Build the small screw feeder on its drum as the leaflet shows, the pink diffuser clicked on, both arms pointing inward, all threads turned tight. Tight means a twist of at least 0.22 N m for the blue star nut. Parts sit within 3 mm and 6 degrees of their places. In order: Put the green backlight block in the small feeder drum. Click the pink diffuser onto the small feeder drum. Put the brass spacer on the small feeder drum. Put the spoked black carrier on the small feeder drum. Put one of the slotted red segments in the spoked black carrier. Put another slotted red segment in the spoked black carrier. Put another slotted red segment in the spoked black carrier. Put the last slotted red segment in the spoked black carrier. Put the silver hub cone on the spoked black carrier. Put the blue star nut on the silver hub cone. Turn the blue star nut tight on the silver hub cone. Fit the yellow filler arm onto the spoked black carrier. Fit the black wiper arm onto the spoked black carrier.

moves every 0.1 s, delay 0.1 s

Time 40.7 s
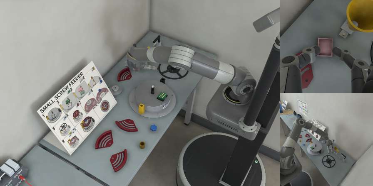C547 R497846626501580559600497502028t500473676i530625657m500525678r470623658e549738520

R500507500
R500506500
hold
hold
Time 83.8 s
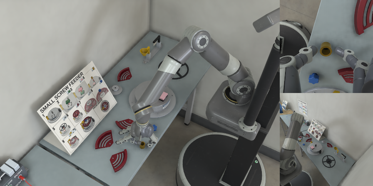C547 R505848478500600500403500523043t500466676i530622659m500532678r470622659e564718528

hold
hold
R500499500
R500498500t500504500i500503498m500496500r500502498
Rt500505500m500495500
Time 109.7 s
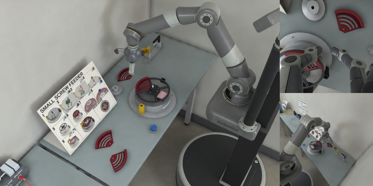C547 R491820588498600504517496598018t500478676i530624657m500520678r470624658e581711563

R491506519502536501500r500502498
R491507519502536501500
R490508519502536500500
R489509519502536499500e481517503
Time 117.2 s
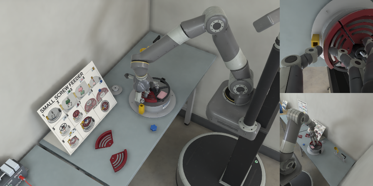C547 R508827540508599508550489586014t500479676i530595677m500517678r470595676e584704542

Ri500523485r500517490
Ri500517488r500516489
Rt500499500i500512490r500513490
Ri500507494r500510492
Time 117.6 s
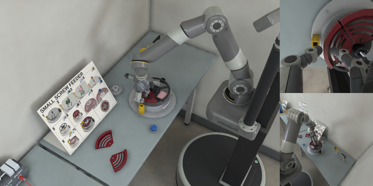C547 R508827540508599508550489586018t500478676i530617663m500520678r470614666e584704542

Ri500505496r500506495
R500498499500499500500
R497490497500495500500
R493483493500489500500
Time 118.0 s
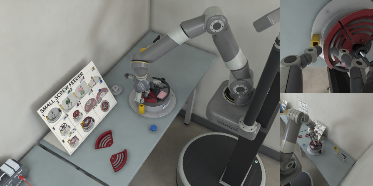C547 R508827539508599508550489586019t500478676i530625657m500520678r470624657e584704542

R487486487500479501500
R482493482501470501500
R480498481501466501500
R480501481500464502500
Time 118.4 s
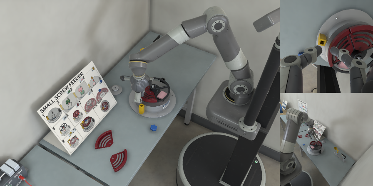C547 R502821534505599511521489597019t500477676i530625657m500520678r470625657e584704541

R482503482499463502500
R482504483499463503500e493506507
R483506485499464503500
R484506486499464502500
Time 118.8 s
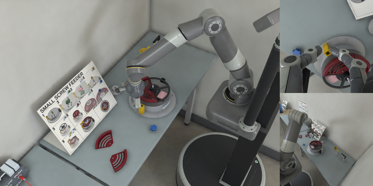C547 R493822526496599510464489593019t500477676i530625657m500520678r470625657e580706542

R485506487499463502500
R485506487498463501500
R485505489498464501500
R485506489498464501500
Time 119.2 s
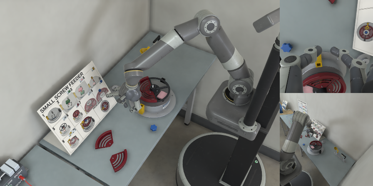C547 R486825519489599504420489558019t500477676i530625657m500520678r470625657e575710546

R486506490499464501500
R486506490499463500500e484517517
R486505490499463500500e483519518
R486505491499464500500
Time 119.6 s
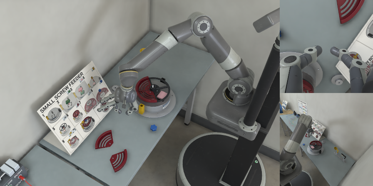C547 R480828514489599496401489505019t500477676i530625657m500520678r470625657e569716552

R486505490499463500500
R486505490500463500500
R486504491500464500500
R486504490500464501500
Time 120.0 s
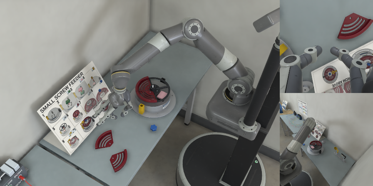C547 R473830510494599490414490450019t500477676i530625657m500520678r470625657e561726556

R485504490500463501500
R485504491501463501500
R486503490501463501500
R486503490500463501500
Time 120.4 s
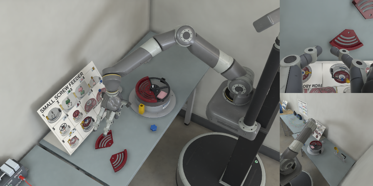C547 R467832505500599488456489411019t500477676i530625657m500520678r470625657e553735555

R485504490500463502500e484523489
R485504491500464502500e485522487
R485504491500464502500e487520484
R486505490500465503500e488518482
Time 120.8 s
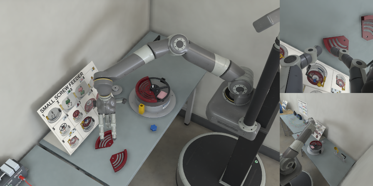C547 R461833501504599489505489401019t500477676i530625657m500520678r470625657e545745549

R489508492500472502500e490517485
R492508494500480501500e493515489
R495504497500489501500
hold
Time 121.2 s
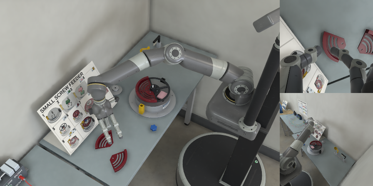C547 R455836497506599491553489416019t500477676i530625657m500520678r470625657e541753543

hold
hold
R500510500
R500520500
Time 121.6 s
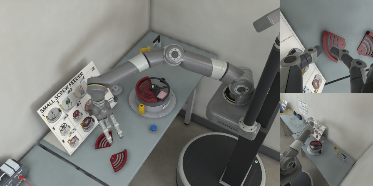C547 R455836497506599491556490418019t500477676i530625657m500520678r470625657e541754542

R501526501
R500525501500500501500
R500519500
R501512500
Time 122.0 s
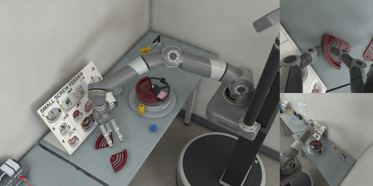C547 R455847497506599492556490418019t500477676i530625657m500520678r470625657e539758543

R500505500
hold
hold
Rt500502501m500495500
Rt500503501
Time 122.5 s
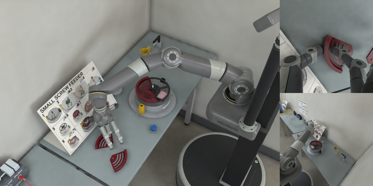C547 R455849497505600492556490418018t500478675i530625657m500520678r470625657e539759543

Rt500503501m500495500
R501503499t500504501m500494500
Rt500505500m500494500
Rt500502500m500499500
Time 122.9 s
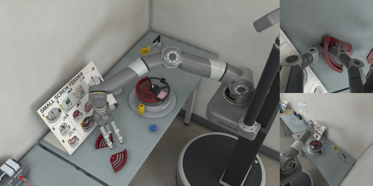C547 R455849497505600492556491417010t500481676i530625657m500515679r470625657e539759543

Rt500504498i500498502m500493496r500498501
Rt500508496i500493506m500485493r500494505
R502501499t500512495i500493506m500480491r500493506
R505492500499503500500i500492506r500492506
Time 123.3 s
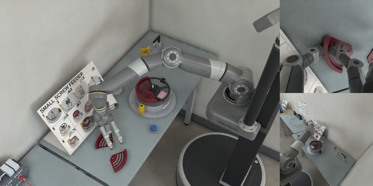C547 R455849497505600492556491418007t500483675i530621660m500513678r470621660e539759543

R508482503499509501500i500492506r500492506
R515478508498518502500i500492506r500492506
R523481512498527503500i500492505r500492505
R526483513498531504500i500492505r500492505e527462532
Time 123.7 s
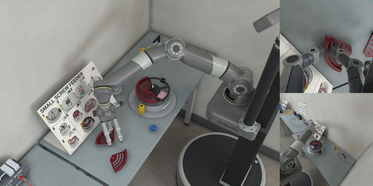C547 R460843500500599490538490408006t500483675i530612667m500512678r470612667e543751549

R527483512499532504500i500492505r500492505e529464525
R528484513499533503500i500492505r500492505
R528485513500534503500i500492504r500492504
R528485513500535502500
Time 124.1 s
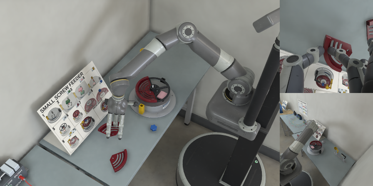C547 R472836506488599491488490401006t500483675i530602673m500512678r470602673e556733560

R529485513500535501500
R528484514501534501500i500496502r500496501
R528484514501535501500
R528484513500535500500e527475488
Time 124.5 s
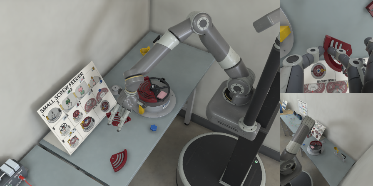C547 R484829512483598500439489421006t500483675i530596676m500512678r470595676e570717557

R528484514500534499500e525478489
R529485516500534499500e526480487
R530485515500535499500
R530485516499535498500
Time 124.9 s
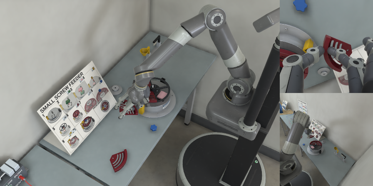C547 R497822519485598509407489465006t500483675i530595677m500512678r470594676e583706552

R530486517498535498500
R531487518497535499500
R533489519497534500500
R534492520498534500500
